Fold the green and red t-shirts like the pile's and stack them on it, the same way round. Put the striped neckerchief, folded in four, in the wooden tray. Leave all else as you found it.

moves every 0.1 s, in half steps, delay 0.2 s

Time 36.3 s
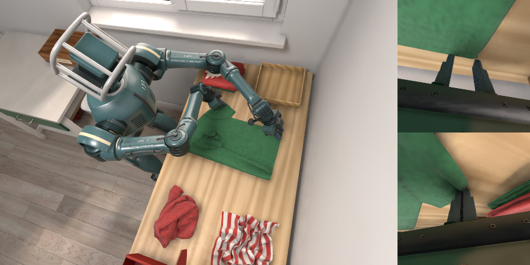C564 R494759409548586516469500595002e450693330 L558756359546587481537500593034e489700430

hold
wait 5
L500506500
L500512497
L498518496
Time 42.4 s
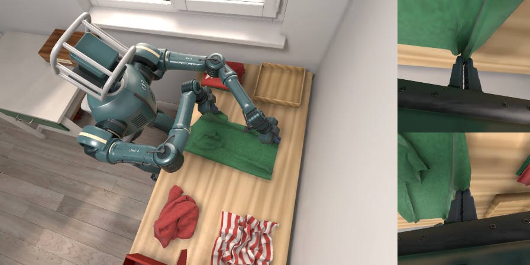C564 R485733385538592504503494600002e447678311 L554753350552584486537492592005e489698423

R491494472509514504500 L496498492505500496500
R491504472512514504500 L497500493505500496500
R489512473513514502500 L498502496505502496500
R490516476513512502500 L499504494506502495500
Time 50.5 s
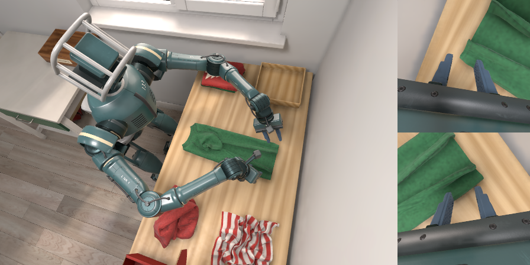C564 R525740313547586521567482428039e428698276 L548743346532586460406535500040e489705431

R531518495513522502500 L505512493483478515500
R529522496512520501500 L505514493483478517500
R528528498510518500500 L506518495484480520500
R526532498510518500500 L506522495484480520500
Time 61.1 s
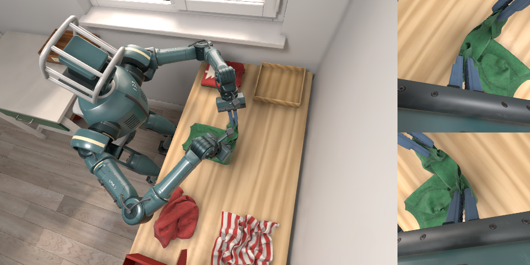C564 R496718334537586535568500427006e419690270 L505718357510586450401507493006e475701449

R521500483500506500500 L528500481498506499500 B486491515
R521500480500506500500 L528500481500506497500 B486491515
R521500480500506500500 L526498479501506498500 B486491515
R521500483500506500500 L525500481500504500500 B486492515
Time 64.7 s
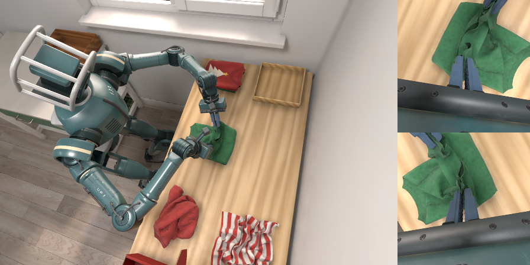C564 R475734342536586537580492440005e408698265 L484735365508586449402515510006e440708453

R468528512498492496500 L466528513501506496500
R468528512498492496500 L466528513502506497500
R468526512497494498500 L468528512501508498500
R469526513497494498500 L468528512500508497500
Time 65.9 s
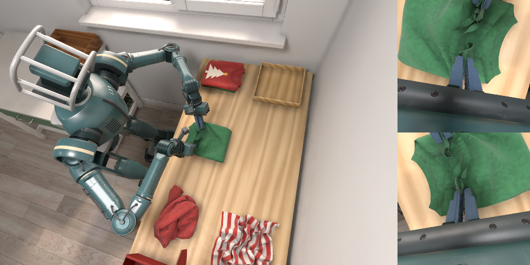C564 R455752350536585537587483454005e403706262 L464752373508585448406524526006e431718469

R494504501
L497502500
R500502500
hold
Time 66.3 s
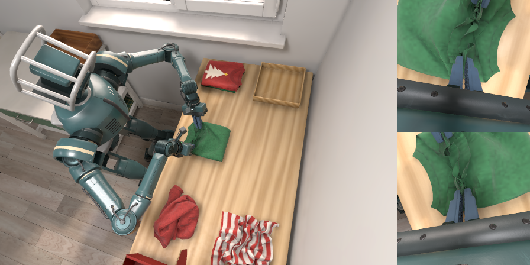C564 R453753351536585537588482455005e403706262 L462753374508586449407525527006e429719471

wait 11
R497500500500500500497 L497502500500500500497
R493502503500500500509 L493502503500500500509
R488502504 L487502505
R484502506500500500522 L484502506500500500519
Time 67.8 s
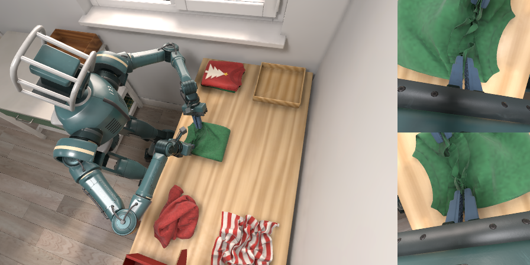C564 R453753351536586537588482456005e403706262 L462754374508586449407525527005e429719471

R481502506 L481502506
R478502507500500500510 L478502507500500500510
R478502507 L475502507
R477502508500500500505 L473502508500500500504
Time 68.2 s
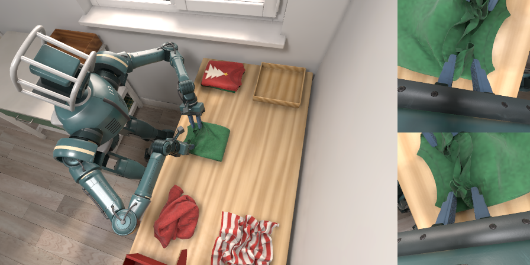C564 R449754352536585537588482456029e403707262 L459754375508586449407525527030e428719473

R477502508 L473502508
R479500510500500500504 L472500505500500500504
R483500507 L475500504
R484502506 L479502505500502500503
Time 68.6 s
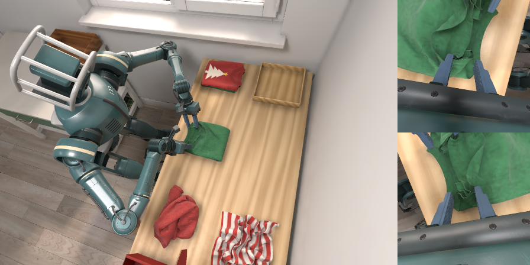C564 R445754354536586537588482455038e402707262 L453754377508585449407525527038e426720476

R488500504500498503500 L488502504501502506500
R492498504501496506500 L492498501503500509500
R496496502502494511500 L497494500505500513500
R497494500502492514503 L497492500506500516500
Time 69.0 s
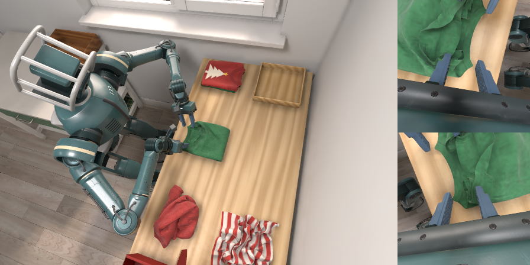C564 R441754355536586537588483456042e402708262 L449755378507586449407524528045e424720478

R498490499502492514500 L499490502507500517500
R497490500502492514500 L499490502507500517500
R497490500501492516500 L499490502506500519500
R500490500502494514500 L502492501506500516500
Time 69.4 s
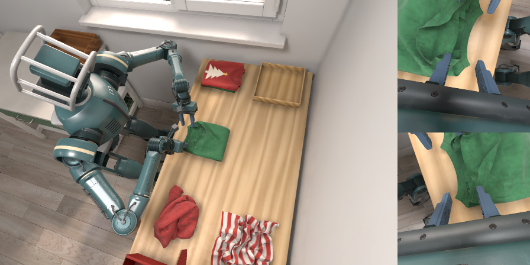C564 R440753355526588540591491460045e403706262 L448753378497588453405512528045e427719475

R507492497501496508500e503488500 L507492497503500509500
R511494495 L512494496
R516496494 L516496494
R518498495 L519498494
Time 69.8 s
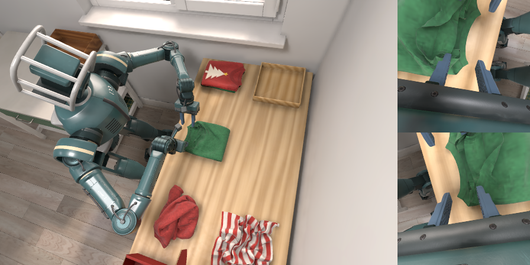C564 R441751355516589543593500464045e404705263 L448751378487589456404500529045e430717472

R516498494 L516498494
R511498495 L511498498
L506498499
R503500500
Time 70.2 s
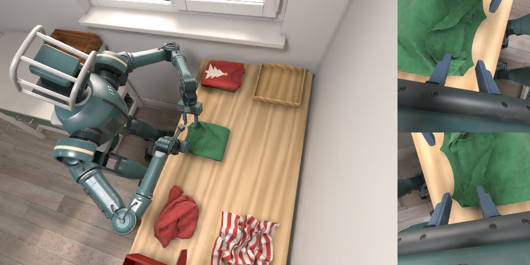C564 R444750354516589543593500464045e404704263 L452750377487589456404500529045e431717470

hold
hold
R500502500500500500505 L500502500500500500505
R500512500498502496500 L500512500499500494500
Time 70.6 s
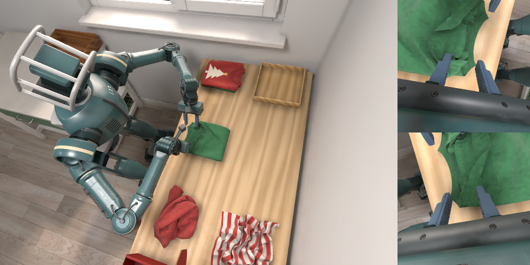C564 R445750354516589542593500464045e404704263 L453750377487589456404500529045e431717469

R500522500495502489500 L502524501498498489500
R498528499494502488500 L502528501498496486500
R501526498495504489500 L503526500499496487500
R501520498497502493500 L501518498499498492500
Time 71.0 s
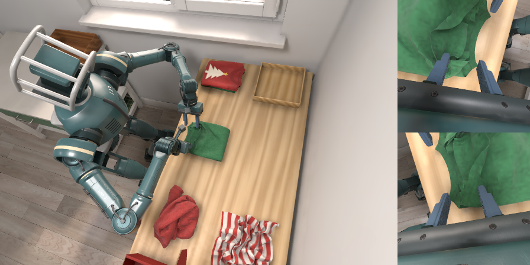C564 R445753354519589541593496464050e404705263 L453753377491589456404504528050e430718470

R501512498 L502512501
R501508498 L502510501
R501510498 L503510500
R500510500 L501508498
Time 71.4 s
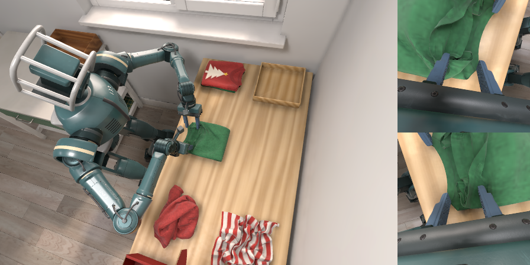C564 R445757353525589538592491463050e404707263 L453757377497589454404511526050e429720472

R500510500 L500508500
L500508500
L502508501
hold
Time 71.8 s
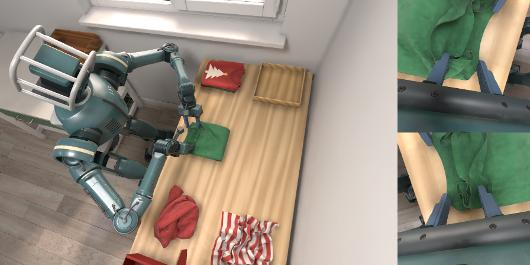C564 R445758353525589538592490463050e403707263 L453758377498589454404511526050e428720472

L502510501
hold
R501508498499500502494 L502508501503500500495
R503510500 L503508500
R504510498499500502492 L503510500500500500490
R501508498 L506508499500500500490
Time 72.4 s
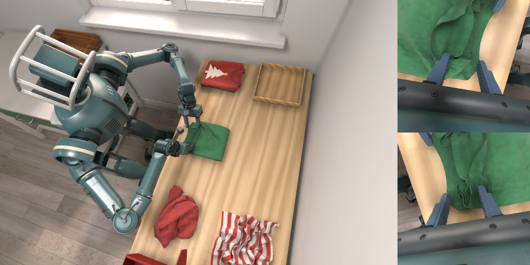C564 R445758353525589538592490463048e403707263 L453758377498589454404511526050e428720472

R501508498499500504496 L506508499500500500490
R504510498 L506508499502500501490
R501510498500500503496 L503508500502500501490
R501508498 L503508500502500501497
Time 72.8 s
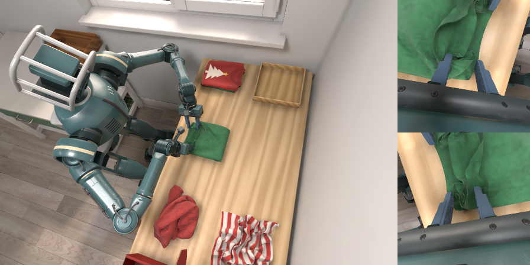C564 R446758353526589538592489463037e403707263 L454758377498589454404511526040e429720471

R501508498500500503495 L503510500502500501497
R504510498
R501510498499500504496 L503508500502500501495
R501510498 L503508500
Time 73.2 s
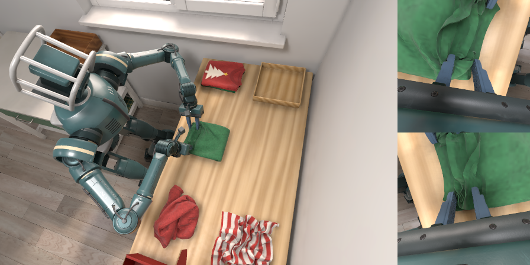C564 R447758353526589538592489463028e403707263 L455758376498589454404512526029e429720471

R501510498498500503495 L503510500500500503496
R501510498 L503510500
R501510498500500503495 L503510500502500501494
R503510500 L503510500
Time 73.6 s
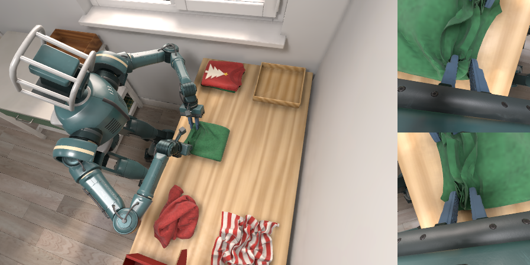C564 R448757352526589538592489463020e403707263 L456758376499589454404512526021e429720471

R504510498500500503492 L503510500503500502492
R505510496498500503492 L506510499503500502492
R505510496 L508510499502500501495
R505510496 L507510500500500503495
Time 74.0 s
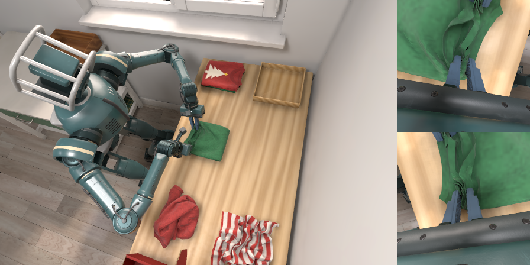C564 R448757352526589539592490463009e403707263 L457758376499589454404512526010e429720470

L503510500
L503508500502500501500
hold
hold
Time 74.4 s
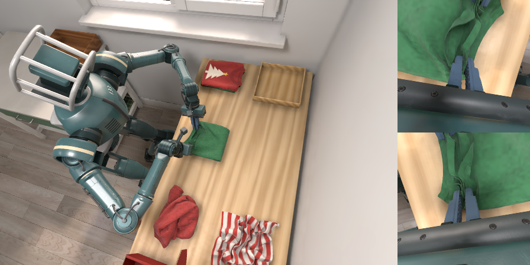C564 R449757352525589538592490463008e404707263 L458758376498589454404511526008e430720470

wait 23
R501504498499502502503
R500498500499502502514
R500494500500500500500
R500492503500500497513
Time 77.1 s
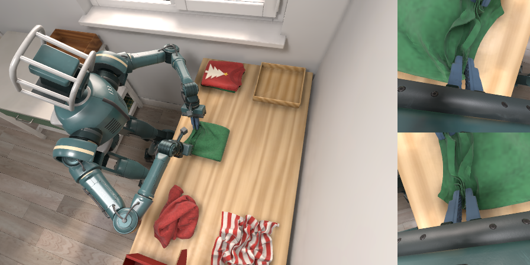C564 R449757352525589538592490462011e404707263 L458758376498589454404511526008e430720470

R500490503497502493500 L500510500
R501490506497502491513
R501492506496502488500
R499494504498502489500
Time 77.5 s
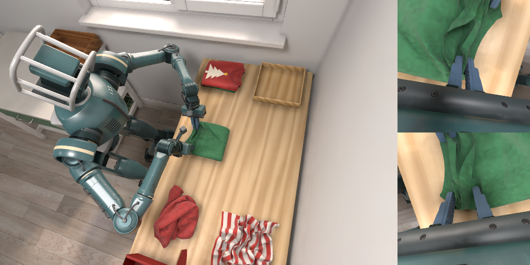C564 R449755352527589537592488462033e404706263 L458758376498589454404511526008e430720470

R500496503499502494500
hold
hold
hold
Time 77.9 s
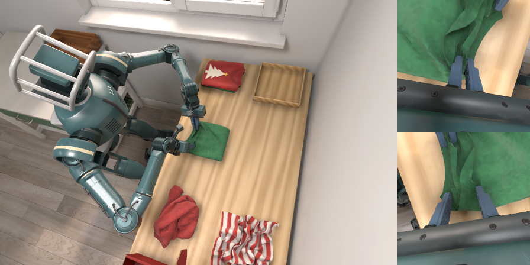C564 R449754353534587535590481461044e404706264 L458758376498589454404511526008e430720470

hold
R500502500
hold
hold
R501502498
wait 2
R502508501
R502514501
R500518500
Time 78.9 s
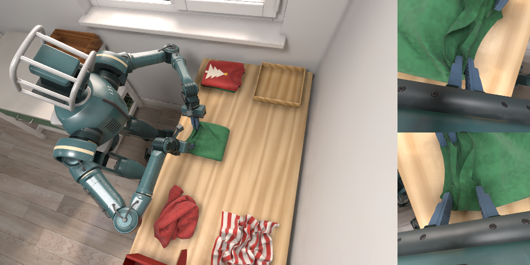C564 R449754353534587535590481461044e404706264 L458758376498589454404511526008e430720470

R500516500
R500514500
R500512500
hold
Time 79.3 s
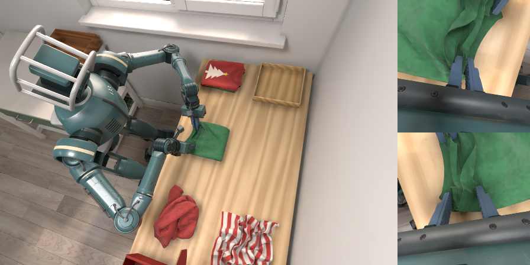C564 R449757353534587535590481461044e404708264 L458758376498589454404511526008e430720470

hold
R501510498
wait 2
R500508500
hold
R501508498498500499496
R501510498
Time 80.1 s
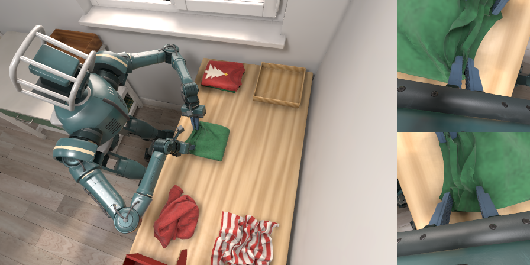C564 R449757353534587536590481461044e404708264 L458758376498589454404512526008e430720470

R504510498498500499496
hold
R504508498497502500496
R505510496
